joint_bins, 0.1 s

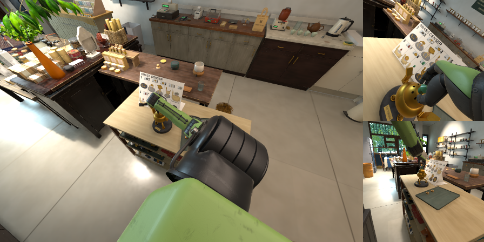R joints 17 31 78 -73 53, 538 -469 207, 1 -1 -100, 55 -84 1, 28, tips 14 25 124, 24 68 126, 6 68 125, -10 41 63. Torso joints 920. Base. Head -58 54. Camera 89 -62 866, 31 -50 -81, -85 -53 0

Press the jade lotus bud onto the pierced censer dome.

129 129 130 124 129 75 128 128 128 128 128 128 128 128 128 128 128 128 128 128 128 128 128 128
